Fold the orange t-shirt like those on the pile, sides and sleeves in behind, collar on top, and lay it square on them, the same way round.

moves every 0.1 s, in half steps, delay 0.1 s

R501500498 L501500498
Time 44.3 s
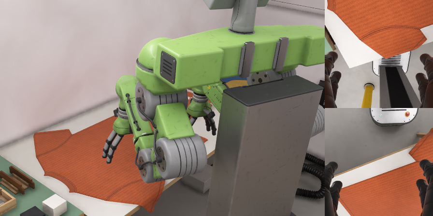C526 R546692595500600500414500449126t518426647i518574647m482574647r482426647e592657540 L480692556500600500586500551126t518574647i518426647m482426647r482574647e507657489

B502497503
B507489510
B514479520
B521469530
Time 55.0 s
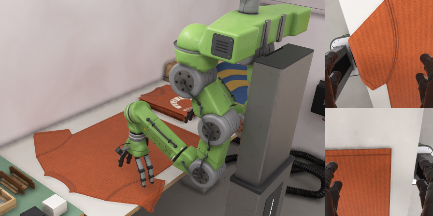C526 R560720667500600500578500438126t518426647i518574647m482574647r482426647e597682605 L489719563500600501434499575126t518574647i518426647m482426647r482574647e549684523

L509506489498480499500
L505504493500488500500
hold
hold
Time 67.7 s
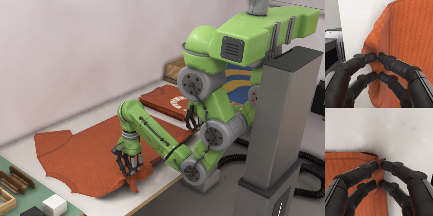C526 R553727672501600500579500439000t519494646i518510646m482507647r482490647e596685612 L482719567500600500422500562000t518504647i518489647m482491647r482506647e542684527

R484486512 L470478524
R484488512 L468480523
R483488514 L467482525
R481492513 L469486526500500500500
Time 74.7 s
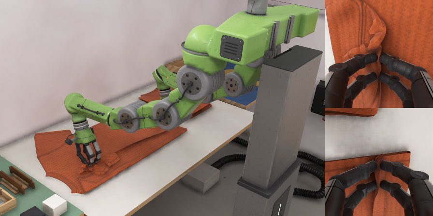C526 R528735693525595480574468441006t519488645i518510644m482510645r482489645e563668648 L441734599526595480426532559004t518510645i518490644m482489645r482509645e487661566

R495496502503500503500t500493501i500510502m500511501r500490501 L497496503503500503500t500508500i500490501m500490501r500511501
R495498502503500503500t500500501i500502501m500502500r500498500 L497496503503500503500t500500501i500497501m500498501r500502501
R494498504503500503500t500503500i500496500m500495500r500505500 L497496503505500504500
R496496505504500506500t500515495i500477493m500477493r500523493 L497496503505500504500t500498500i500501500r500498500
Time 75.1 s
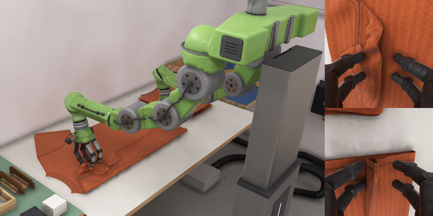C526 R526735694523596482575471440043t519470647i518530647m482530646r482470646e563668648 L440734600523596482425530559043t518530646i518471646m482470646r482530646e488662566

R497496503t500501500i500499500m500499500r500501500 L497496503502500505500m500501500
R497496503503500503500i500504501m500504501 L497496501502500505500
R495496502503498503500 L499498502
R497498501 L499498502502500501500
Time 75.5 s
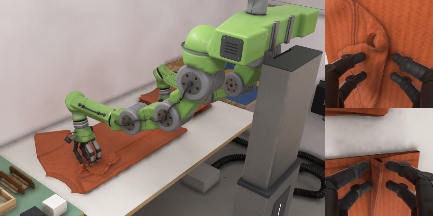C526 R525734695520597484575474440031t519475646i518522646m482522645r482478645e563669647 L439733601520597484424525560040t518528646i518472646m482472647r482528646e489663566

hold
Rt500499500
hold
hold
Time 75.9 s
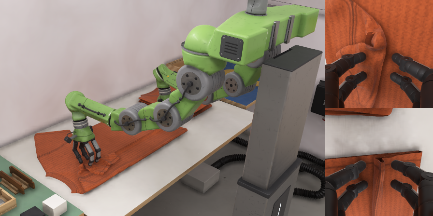C526 R524734696519597484576475440039t519472647i518527647m482528646r482473646e563669647 L439733602520597485424525560040t518528646i518472646m482472647r482528646e489663566

R500498500503500503500 L502496496501500503500
R497496503505500504500 L501494498504500506500
R494494504506500507500 L501490498506500507500
R494492504507500510500 L501486498506500507500
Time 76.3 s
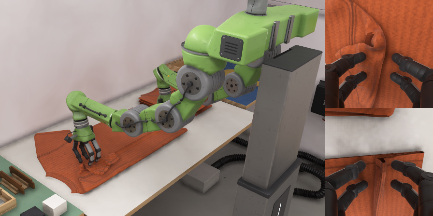C526 R523734696517598487577478440040t519472647i518528647m482528646r482473646e564670647 L438732602517598487423521560040t518528646i518472646m482472647r482528646e490664565

R494492504509502510500 L501484498505500509500
R493490506509500510500 L501482498507502510500
R494486504509500510500 L501480498507502510500
R497484503509500510500 L501478498507500510500
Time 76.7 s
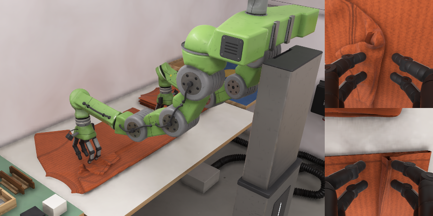C526 R521732698510599492578488438040t519472647i518528647m482528646r482473646e566672645 L438729602510599492423513562040t518528646i518472646m482472647r482528646e494667562

R497482503506500507500 L503476497506500507500
R497476503503500503500 L504476495505500504500
R497470503503500503500 L503474497505500504500
R497466501503500503500 L503470497504500506500
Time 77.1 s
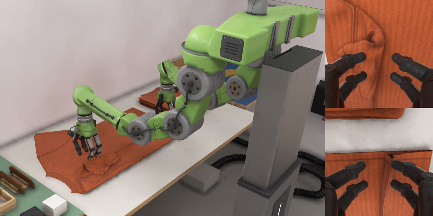C526 R520728699505600497578494438040t519472647i518528647m482528646r482473646e568673643 L438724602505600496422507562040t518528646i518472646m482472647r482528646e497669559

R497460501503500503500 L506468496502500505500
R497454501502500505500 L509466495503500503500
R500452500503500503500 L508464492503500503500
R500454500503500503500 L508466492503500503500
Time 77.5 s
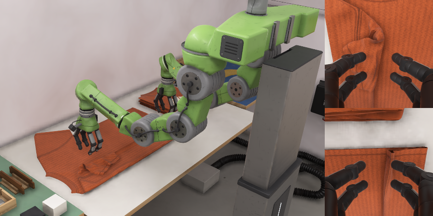C526 R519719700501600499578498438040t519472647i518528647m482528646r482473646e568671643 L439717601501600498422502562040t518528646i518472646m482472647r482528646e500669558

R500460500503500503500 L507470494
R503470499 L504478495502500501500
R501484498 L502488496
hold
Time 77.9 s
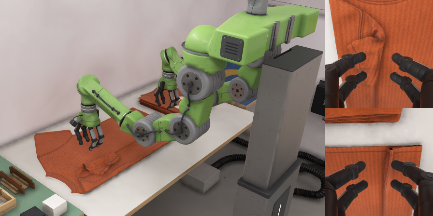C526 R519711700500600500578500438040t519472647i518528647m482528646r482473646e568669643 L440711600500600500422500562040t518528646i518472646m482472647r482528646e501668556

hold
hold
hold
L503498499 B505499500
B515499500
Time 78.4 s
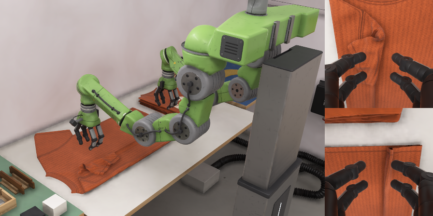C526 R519711700500600500578500438040t519472647i518528647m482528646r482473646e568669643 L440711600500600500422500562040t518528646i518472646m482472647r482528646e501668556

B526498501
B534497501
B541495501
R498502504 B546495501
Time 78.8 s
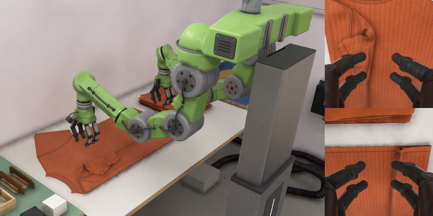C526 R512711706500600501579501438040t519472647i518528647m482528646r482473646e560669650 L433711606500600500422499562040t518528646i518472646m482472647r482528646e494668563

B547495502
B546496502
B542496501
B537496501
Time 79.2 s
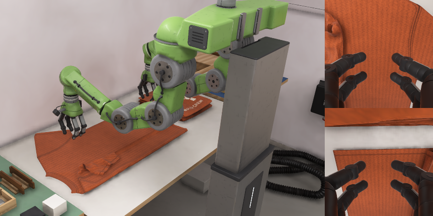C526 R496712721500600500579500438040t519472647i518528647m482528646r482473646e546669664 L418712621500600500421500562040t518528646i518472646m482472647r482528646e479668577

B529497501
B520498501
B509499500
hold
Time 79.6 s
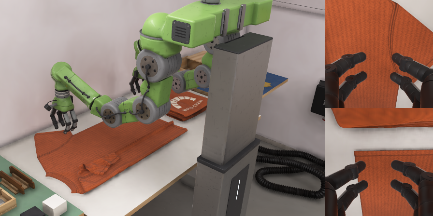C526 R486712731500600500579500439040t519472647i518528647m482528646r482473646e536669674 L408712630500600500421500562040t518528646i518472646m482472647r482528646e470668586

hold
hold
hold
hold
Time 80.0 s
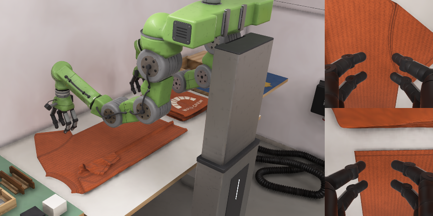C526 R487711730500600501579501439040t519472647i518528647m482528646r482473646e536669674 L409711629500600500421499562040t518528646i518472646m482472647r482528646e470668586

hold
hold
hold
hold
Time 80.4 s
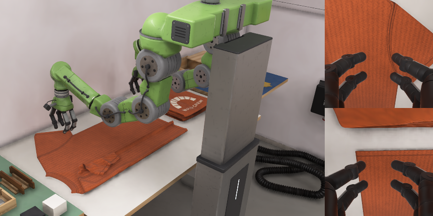C526 R486712731500600500579500439040t519472647i518528647m482528646r482473646e535669674 L408712630500600500421500562040t518528646i518472646m482472647r482528646e470668587

R494494499 L485494509
R482492505 L466492522
R476492509 L453490532
R474490510 L450490535
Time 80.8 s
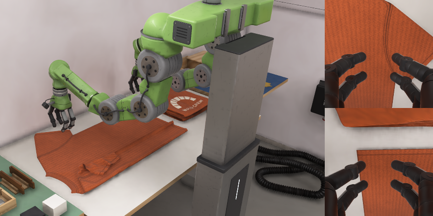C526 R484710731500600500579500439040t519472647i518528647m482528646r482473646e534668675 L405710632500600500421500562040t518528646i518472646m482472647r482528646e466666589

R473488508 L450488535
R475488507500502500500 L453486532
R481488504 L457486529
R483488503 L463488523502502501500
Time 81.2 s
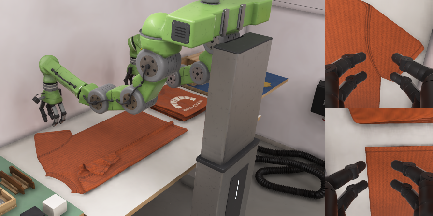C526 R478709733500600500579500438040t519472647i518528647m482528646r482473646e530664678 L393709640501600499421501562040t518528646i518472646m482472647r482528646e456658596

R490492502 L481494513
L495496502
hold
R503498497 L503498497
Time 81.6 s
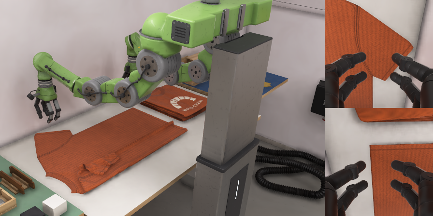C526 R475708734500600500578500438040t519472647i518528647m482528646r482473646e527663680 L388708644501600500422501562040t518528646i518472646m482472647r482528646e451653600

hold
R501508498e499508502 L503506499e499508502
R501522498e499524502 L503522499e499522502
R503538499e499538502 L503538499e499536502
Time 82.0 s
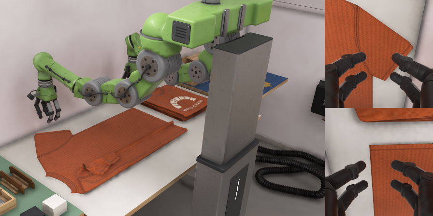C526 R475708734500600500578500438040t519472647i518528647m482528646r482473646e528663680 L388708644500600500422500562040t518528646i518472646m482472647r482528646e451654599

R503546499e499544502 L501548498e499544502
R501552498e499546502 L501550498e499546502
R501548498e499546502 L502548496e499544502
R501544498e499544502 L503544497e499542502
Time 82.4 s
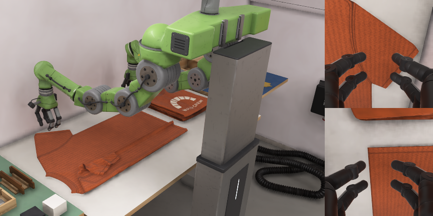C526 R475719734500600500578500438040t519472647i518528647m482528646r482473646e528673679 L388719644500600500422500562040t518528646i518472646m482472647r482528646e451663599

R503542497e499542502 L503542497e499542502
R503538497e499540502 L501536498e497538503
R503526499e497536503 L501526498e497534503
R500510500 L503512499
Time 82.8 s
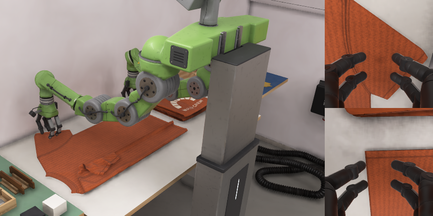C526 R476729734500600500578500438040t519472647i518528647m482528646r482473646e528683679 L388728644500600500422500562040t518528646i518472646m482472647r482528646e451673599

hold
hold
hold
hold
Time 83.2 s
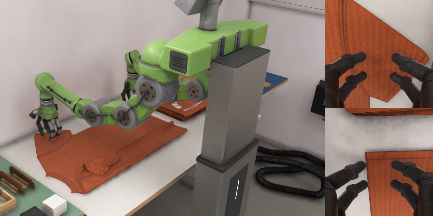C526 R475730734500600500578500438040t519472647i518528647m482528646r482473646e527685680 L388730644500600500422500562040t518528646i518472646m482472647r482528646e451675599

R503504497 L502504501
R503510497 L501510503
R503514499 L503514503
R501514498 L503514503
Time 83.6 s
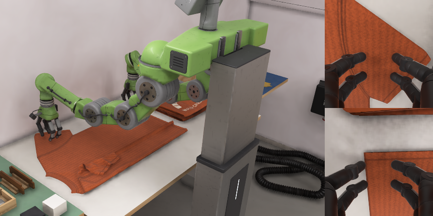C526 R476731734500600500578500438040t519472647i518528647m482528646r482473646e528686679 L388731644501600500422500562040t518528646i518472646m482472647r482528646e451675600

R502514496 L503514503
R503516497 L501514503
R503514497 L503514503
R503510499501500503500 L503512503499500502500
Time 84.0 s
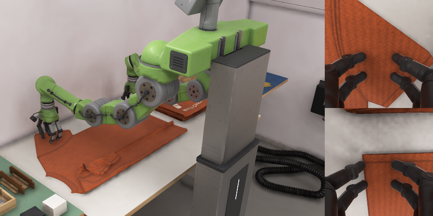C526 R476735734500600500578500438040t519472647i518528647m482528646r482473646e528687679 L388735646500600500422500562040t518528646i518472646m482472647r482528646e451676600

R503506499
R501502498500500500500 L503500499
R501498498
hold
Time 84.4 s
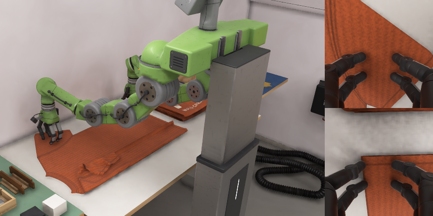C526 R476737734500600500578500438040t519472647i518528647m482528646r482473646e529688679 L388736646500600500422500562040t518528646i518472646m482472647r482528646e451676601

hold
R503502499 L503502499
R503506499 L503506499
R501506498 L502506496
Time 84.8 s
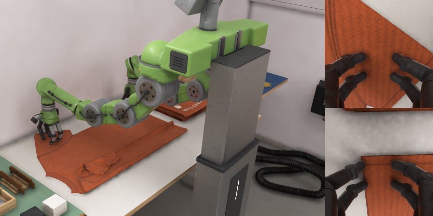C526 R476737734500600500578500438040t519472647i518528647m482528646r482473646e529688679 L388737646500600500422500562040t518528646i518472646m482472647r482528646e451676601

R501506498 L502506496
R503508497
L501506498
R501506498
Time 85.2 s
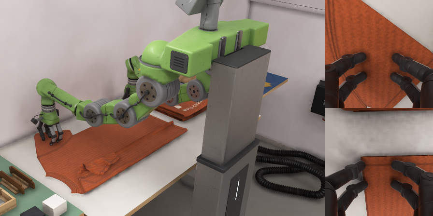C526 R476738734500600500578500438039t519472647i518527646m482527646r482473646e529688679 L388738646500600500422500562040t518528646i518472646m482473646r482528646e451677601

hold
Ri500501501m500501501
Ri500501501 Lt500501501i500500501
Ri500502501m500501501
L503508499r500501501
hold
L503506497t500501500
hold
